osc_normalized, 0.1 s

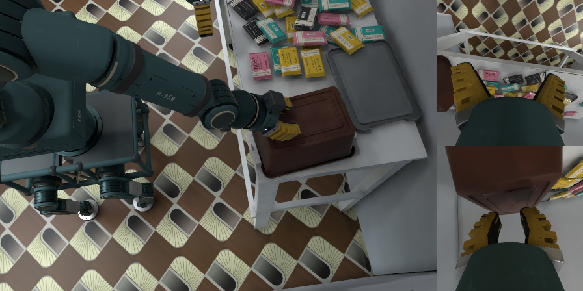R 674 -260 142, 73 6 -68, -9 100 0, 35. L 532 39 156, 0 0 -100, 0 100 0, 87. Camera 542 -572 831, -3 37 -93, 99 -13 -8

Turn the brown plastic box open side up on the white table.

[0.087, 0.009, -0.005, 0.000, 0.000, 0.000, 0.23, 0.000, 0.000, 0.000, 0.000, 0.000, 0.000, -1.00]
